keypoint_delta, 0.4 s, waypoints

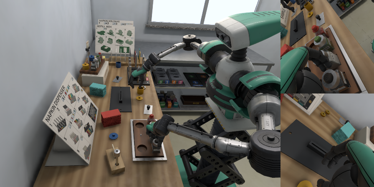R 18 640 1114, 0 100 0, -100 0 -7, 30, tips 15 24 124, 24 69 126, 6 69 125, -10 40 66, -22 39 59. L 126 668 646, 1 100 -1, 14 -1 -99, 48, tips 15 -15 125, 24 -78 125, 7 -78 125, -10 -40 66, -22 -39 60. Base. Camera 751, 4 53 85, 100 -7 0

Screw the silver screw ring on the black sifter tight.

R499500499505500501496500500t500500500i500500500m500500500r500499500l501500500 L499501500545500519459501485t501501500i500500500m499500500r500500500l500500500 B500500500
